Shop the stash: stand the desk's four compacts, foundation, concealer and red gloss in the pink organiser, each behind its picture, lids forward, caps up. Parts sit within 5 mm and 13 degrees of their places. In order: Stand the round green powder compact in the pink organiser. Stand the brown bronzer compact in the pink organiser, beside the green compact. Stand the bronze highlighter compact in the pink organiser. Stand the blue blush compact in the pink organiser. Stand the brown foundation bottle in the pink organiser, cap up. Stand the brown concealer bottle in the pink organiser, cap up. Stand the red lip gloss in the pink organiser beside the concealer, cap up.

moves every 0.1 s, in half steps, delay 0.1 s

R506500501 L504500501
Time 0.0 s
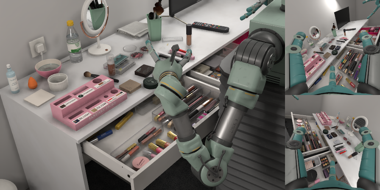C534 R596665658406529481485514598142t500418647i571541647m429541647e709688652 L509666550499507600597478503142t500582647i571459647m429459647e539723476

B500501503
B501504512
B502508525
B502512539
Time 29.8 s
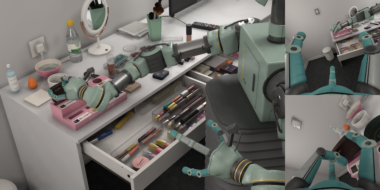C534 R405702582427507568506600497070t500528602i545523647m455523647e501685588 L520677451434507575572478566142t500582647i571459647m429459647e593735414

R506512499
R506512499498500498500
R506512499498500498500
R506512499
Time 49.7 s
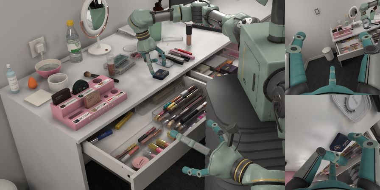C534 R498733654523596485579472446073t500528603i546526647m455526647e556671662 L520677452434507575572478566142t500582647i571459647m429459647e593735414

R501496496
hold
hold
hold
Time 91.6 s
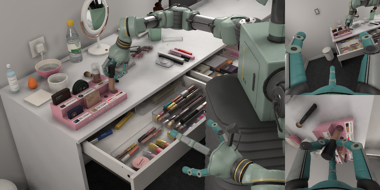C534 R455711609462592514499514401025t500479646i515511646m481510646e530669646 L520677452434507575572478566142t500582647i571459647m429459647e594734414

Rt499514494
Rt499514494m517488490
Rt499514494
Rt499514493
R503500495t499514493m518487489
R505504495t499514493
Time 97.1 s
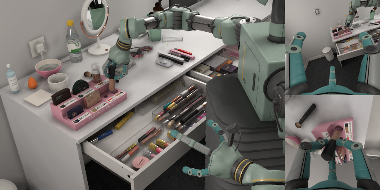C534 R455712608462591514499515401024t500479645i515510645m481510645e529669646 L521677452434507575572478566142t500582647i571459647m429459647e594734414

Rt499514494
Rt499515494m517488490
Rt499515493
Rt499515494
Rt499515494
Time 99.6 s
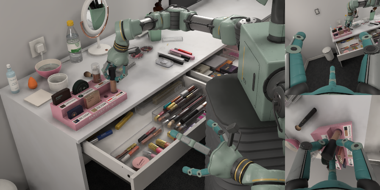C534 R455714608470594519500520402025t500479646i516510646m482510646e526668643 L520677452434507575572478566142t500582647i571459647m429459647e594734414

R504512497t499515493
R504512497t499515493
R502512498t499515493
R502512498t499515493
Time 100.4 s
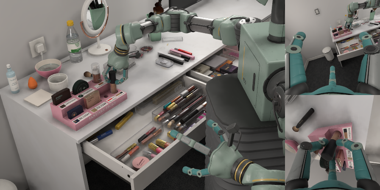C534 R455718608469593519500520402024t500479646i515510646m481510646e527671643 L520677452434507575572478566142t500582647i571459647m429459647e594734414

Rt499515493
Rt499515493
Rt499515493
Rt499515493
Rt499512495i490494495m513490493
Rt500505498i496498498m505496498
Rt500499500i501500500m499500500
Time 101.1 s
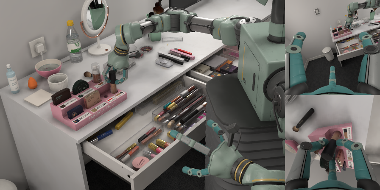C534 R455718608470593519500520402025t500479646i515511646m481510646e526671643 L520677452434507575572478566142t500582647i571459647m429459647e594734414

Rt500498500i502501500m499501500
Rt500497500i503501500m498501500
Rt500497500i503502500m497502500
R504498497t500497500
Ri504502500m499501500
hold
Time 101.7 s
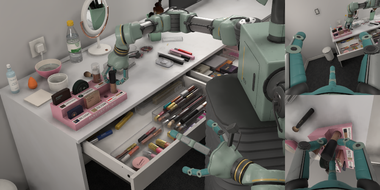C534 R455718608470594519500520402034t500475646i519513646m477513646e526671643 L520677452434507575572478566142t500582647i571459647m429459647e594734414

Rt500499500i503501500m500501500
Rm499501500
Rt500499500i502500500
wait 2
Ri500500501
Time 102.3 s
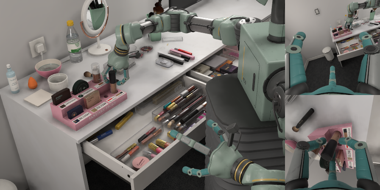C534 R455718608470593519500520402039t500473646i524514646m476514646e526671643 L520677452434507575572478566142t500582647i571459647m429459647e594734414

R505490495t500501500i499499500m501499500
R509476494t500505498i495497498m506496498
R515456491t500501500i498499500m502499500
R518440488t500499501i501500501m499501501
R522428486
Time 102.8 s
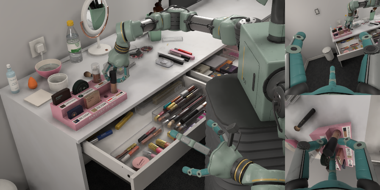C534 R456714608470593519500520402033t500475646i521512646m479512646e526669644 L520677452434507575572478566142t500582647i571459647m429459647e594734414

R526420489500502498500
R534416508497508496500
R549416542493518493500
R566428579488528492500
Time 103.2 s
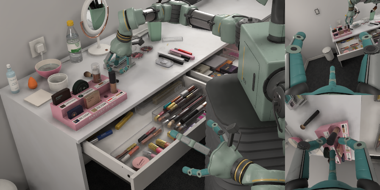C534 R461701608471594519498519402037t500473647i523513647m477514647e527661644 L520677451434507575572478566142t500582647i571459647m429459647e594734414

R582448610486532490500
R594472629486532490500
R599490636488528490500
R600504638492526491500
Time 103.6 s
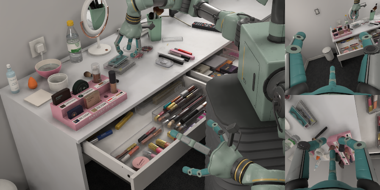C534 R474693626479596515482512402037t500473647i523513647m477514647e540655654 L520677452434507575572478566142t500582647i571459647m429459647e594734414

R599514636492524491500
R599522636494524491500
R598528636494524491500
R598532636494522491500
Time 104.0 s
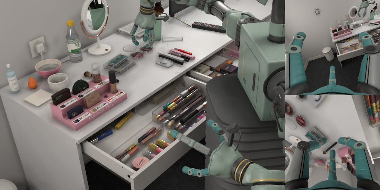C534 R490696649486598513468508405038t500473647i523513647m477514647e561657664 L520677452434507575572478566142t500582647i571459647m429459647e594734414

R597538634494522491500
R597544632495522493500
R594548630497524493500
R594554630497526493500
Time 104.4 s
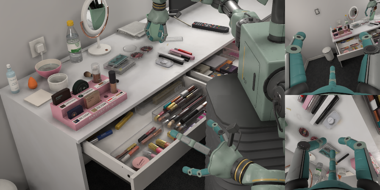C534 R506703672492599511457506410038t500473647i523513647m477514647e580659668 L520677452434507575572478566142t500582647i571459647m429459647e594734414

R592558629496526491500
R591564625496528491500
R586572620496530489500
R575578604496530489500
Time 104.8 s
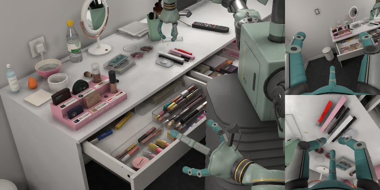C534 R521713694499600509444506418038t500473647i523513647m477514647e591659668 L520677452434507575572478566142t500582647i571459647m429459647e594734414

R558582578498526490500
R538578550498518492500
R521564523501510496500
R509544506
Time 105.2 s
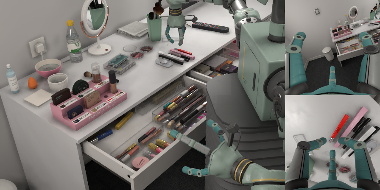C534 R531727707506600506433508426038t500473647i523513647m477514647e591659668 L520677452434507575572478566142t500582647i571459647m429459647e594734414

R504524497
hold
hold
hold
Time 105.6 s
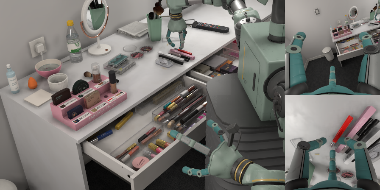C534 R531732708506600507432509427038t500473647i523513647m477514647e590660668 L520677452434507575572478566142t500582647i571459647m429459647e594734414

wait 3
R501498496
hold
hold
R501498496
R499502496
R499506496
R501510496500498500500
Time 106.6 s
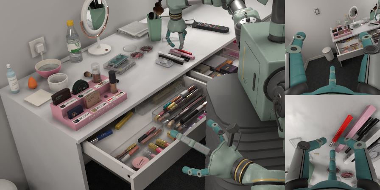C534 R531732708506600507432509427038t500473647i523513647m477514647e590660668 L520677452434507575572478566142t500582647i571459647m429459647e594734414

R503512495
R504512497
R504510499
R507510503
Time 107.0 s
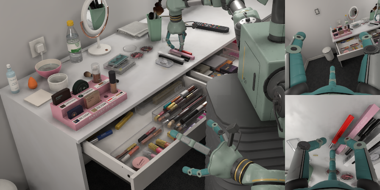C534 R531735708506600507433509426038t500473647i523513647m477514647e589660668 L520677452434507575572478566142t500582647i571459647m429459647e594734414

R509508502
R511506504
R509502502500504500500
R506500501500512500500
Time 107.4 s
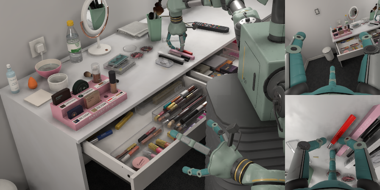C534 R532736709506600507433509426038t500473647i523513647m477514647e589660668 L520677452434507575572478566142t500582647i571459647m429459647e594734414

R503500495500516500500
R501504494
R503508495
R503510495
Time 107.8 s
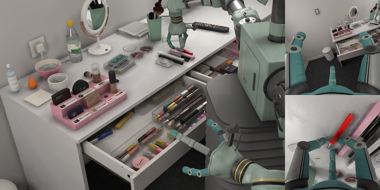C534 R532737709507600506428509431038t500473647i523513647m477514647e589660668 L520677452434507575572478566142t500582647i571459647m429459647e594734414

R504508497
R504496497i500501500
hold
Ri501501500
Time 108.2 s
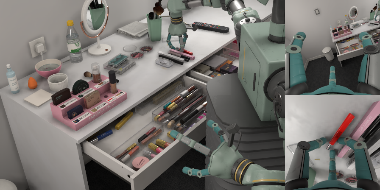C534 R532737709507600506428509431037t500473647i523513646m477514647e588660668 L520677451434507575572478566142t500582647i571459647m429459647e594734414

L504500497
R503498495
hold
Rt500505502i496497501m505497501
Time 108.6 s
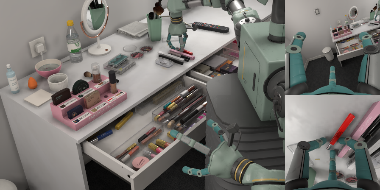C534 R532737709507600506428509431038t500473647i524514646m477514647e589660668 L520677452434507575572478566142t500582647i571459647m429459647e594734414

Rt500506501m504497501
Rt500506501i495497500
Rt500509499i495498499m504496500
Rt500509498m505496499
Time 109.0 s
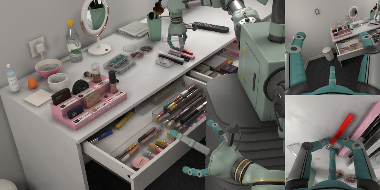C534 R532737709507600506428509431028t500479648i519511647m480511648e589660668 L520677452434507575572478566142t500582647i571459647m429459647e594734414

Rt500510498m506496499
Rt500511497i498498500m506496498
Ri497496499m506496497
Rt500511496i496494499
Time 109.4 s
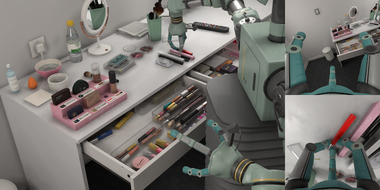C534 R532737709507600506428509431020t500487648i518512647m484510648e589660668 L520677452434507575572478566142t500582647i571459647m429459647e594734414

Rt500511496i495491498m503496497
Ri495489497m501496498
Ri495488496m500495498
Rm499495498
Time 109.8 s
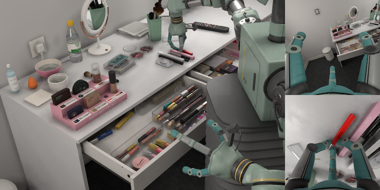C534 R532737709507600506428509431019t500488648i517512648m484511646e589660668 L520677452434507575572478566142t500582647i571459647m429459647e594734414

hold
hold
R501488496
R501470494
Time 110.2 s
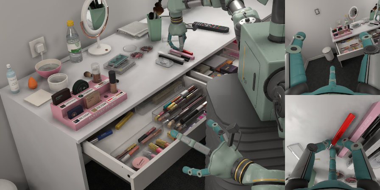C534 R532737709507600506428509431019t500487648i517511647m484510646e588660668 L520677452434507575572478566142t500582647i571459647m429459647e594734414

R492448481500500502500
R481426463503500504500
R463412436505500505500
R446402413507500507500
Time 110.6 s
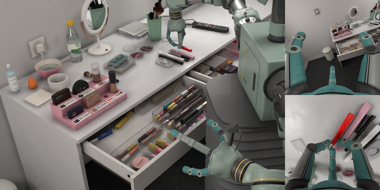C534 R530729706506600507428509431019t500487648i517511648m484510645e590659668 L521677452434507575572478566142t500582647i571459647m429459647e594734414

R438400392508498511500
R434402378511498512500
R432408370513498514500
R433414366515500515500
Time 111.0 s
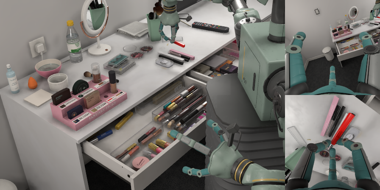C534 R519713688500599512428509431019t500487648i517511648m484510645e591657668 L520677452434507575572478566142t500582647i571459647m429459647e594734414

R432424360516498517500
R434432356518498521500
R431440352519498525500
R430448350521498526500
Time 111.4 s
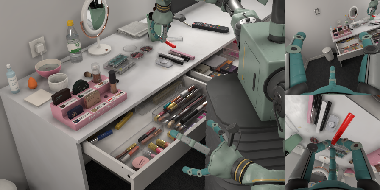C534 R507700666489597523428508431019t500487648i517511648m484510645e583658668 L520677452434507575572478566142t500582647i571459647m429459647e594734414

R430456347524498530500e373512478 Le485498499
R427464345528498531500
R423474346532498537500
R421484346536498540500
